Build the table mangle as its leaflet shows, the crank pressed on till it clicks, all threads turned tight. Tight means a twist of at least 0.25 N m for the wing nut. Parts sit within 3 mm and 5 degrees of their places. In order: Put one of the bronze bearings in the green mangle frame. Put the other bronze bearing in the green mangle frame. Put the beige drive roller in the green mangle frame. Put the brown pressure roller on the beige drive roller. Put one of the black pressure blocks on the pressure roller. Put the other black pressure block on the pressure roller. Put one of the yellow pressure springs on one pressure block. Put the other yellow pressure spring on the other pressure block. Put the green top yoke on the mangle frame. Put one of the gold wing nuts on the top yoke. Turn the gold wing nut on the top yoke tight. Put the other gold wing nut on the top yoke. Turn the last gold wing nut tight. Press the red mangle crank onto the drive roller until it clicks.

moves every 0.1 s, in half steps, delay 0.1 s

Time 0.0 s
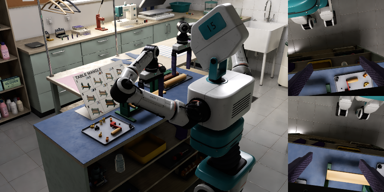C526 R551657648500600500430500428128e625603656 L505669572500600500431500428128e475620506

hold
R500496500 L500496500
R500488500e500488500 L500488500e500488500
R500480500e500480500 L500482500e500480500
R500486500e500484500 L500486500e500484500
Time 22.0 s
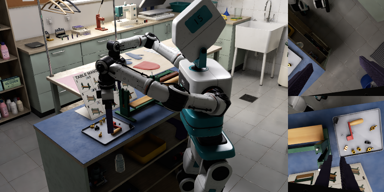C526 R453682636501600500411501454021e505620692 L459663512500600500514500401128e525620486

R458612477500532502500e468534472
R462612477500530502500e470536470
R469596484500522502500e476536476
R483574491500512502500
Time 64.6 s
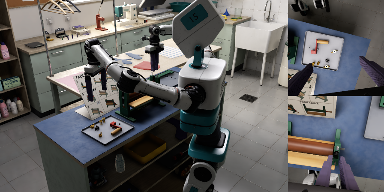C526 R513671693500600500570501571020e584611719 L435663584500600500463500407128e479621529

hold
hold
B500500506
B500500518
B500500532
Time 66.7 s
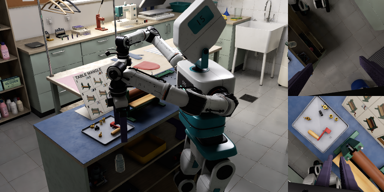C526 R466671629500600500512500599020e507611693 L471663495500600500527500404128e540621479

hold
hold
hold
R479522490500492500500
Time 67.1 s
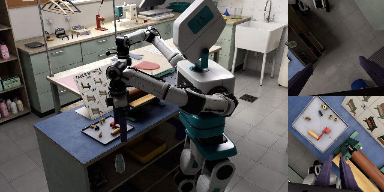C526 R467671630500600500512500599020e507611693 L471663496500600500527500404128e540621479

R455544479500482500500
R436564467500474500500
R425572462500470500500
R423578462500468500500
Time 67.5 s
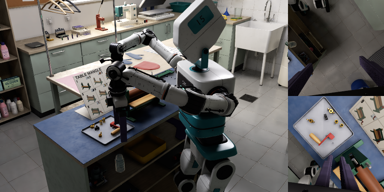C526 R456682625501600500498500600020e501613688 L471663496500600500527500404128e540621479

R421578462500468502500
R421578460500468504500e452534436
R421576460498468504500e457538435
R423576462498468502500
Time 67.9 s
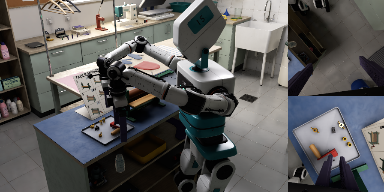C526 R439699616501600501474500597020e489621674 L471663496500600500527500404128e540621479

R426572465500470502500
R442556470500476502500
R459536479500484504500
R479516490498492504500
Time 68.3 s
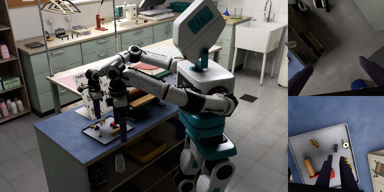C526 R426713609502600501455500589020e481632659 L471663496500600500527500404128e540621479

R492504497
hold
hold
R498524496
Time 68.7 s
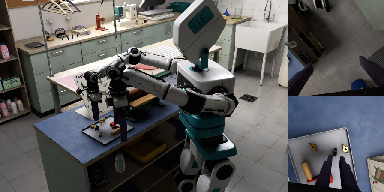C526 R424714609500600500453500588020e480634657 L471663496500600500527500404128e540621479

R498548494502500500500
R500558494
R498550496
R498540500
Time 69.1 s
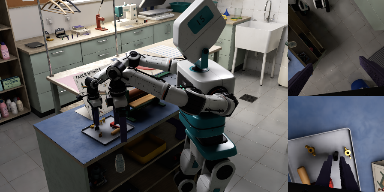C526 R424723608500600501453500588020e479638655 L471663496500600500527500404128e540621479

R500530500
R500516500
hold
hold
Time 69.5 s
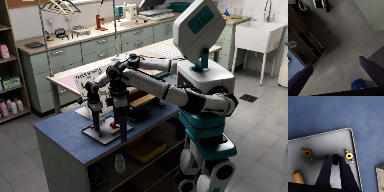C526 R424729608500600501453500588020e479641655 L471663496500600500527500404128e540621479

R500500500500500500480
hold
hold
hold
hold
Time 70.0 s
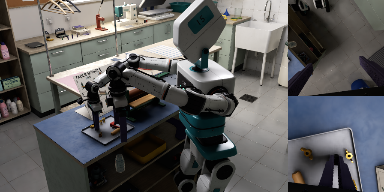C526 R424729608500600501453500588011e479641655 L471663496500600500527500404128e540621479

hold
R502462500500498500500
R506424504500492500500
R524406522500468500500
R547408542500440500500
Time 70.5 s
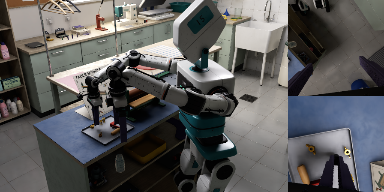C526 R425718609500600501448499586011e480637656 L471663496500600500527500404128e540621479

R560408555500422500500e536444585
R568408559500412498500e542452585
R572410561502408496500
R572410563502406496500
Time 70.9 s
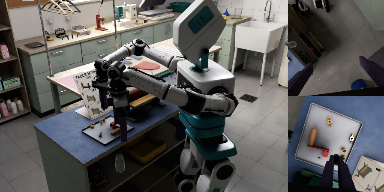C526 R438698620498600500409498542011e487626674 L471663496500600500527500404128e540621479

R572412563502406496500
R572412561500406498500
R572414561500406498500e550492560
R570420561502410496500
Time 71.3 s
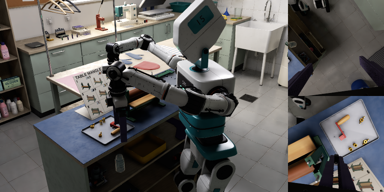C526 R453679633498600499404498473011e498623691 L471663496500600500527500404128e540621479

R556446550502426496500
R540474535502446498500
R521490518502470498500
R508496507
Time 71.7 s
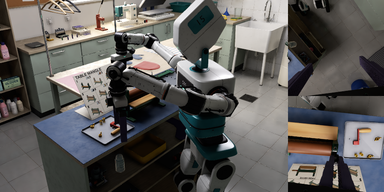C526 R464669643499600500428499431011e506624701 L471663496500600500527500404128e540621479

hold
hold
R498514502
R496528504
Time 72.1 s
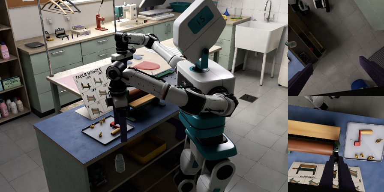C526 R464669643500600500429500429011e506624701 L471663496500600500527500404128e540621479

R496538502
R498540502
R500532500
R500522500
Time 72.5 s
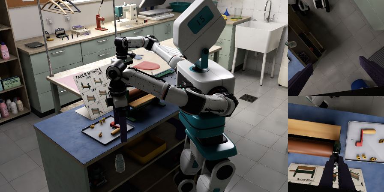C526 R464677644500600500429500430011e506627703 L471663496500600500527500404128e540621479

R500518500e502500502
R500516500
R500514500
R500512500
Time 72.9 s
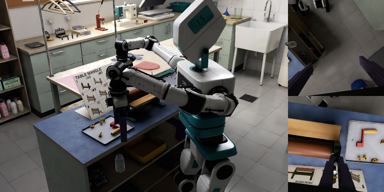C526 R464681644500600500429500429011e507628704 L471663496500600500527500404128e540620479

R500508500
hold
hold
R500500500500500500513
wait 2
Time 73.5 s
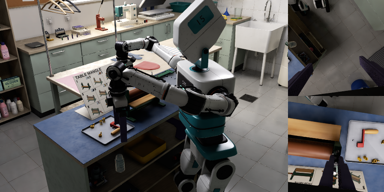C526 R464682644500600500429500429011e507629704 L471663496500600500527500404128e540621479

hold
R498494500
R494468498500502500500
R484446493500508500500
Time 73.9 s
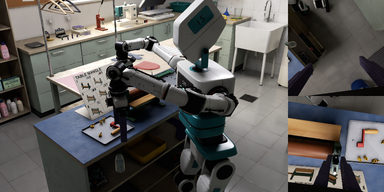C526 R464682644500600500429500430024e507628704 L471663496500600500527500404128e540621479

R461458481500520500500
R438490471500530500500
R430540469500532500500e465492455
R434580471500530500500e465508461
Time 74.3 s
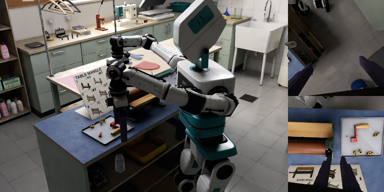C526 R456674640500600500420500440024e502624697 L471663496500600500527500404128e540621479

R438600473500528502500e462522465
R438608473500528502500e461530463
R438610473500530502500e461534459
R442604474500528502500
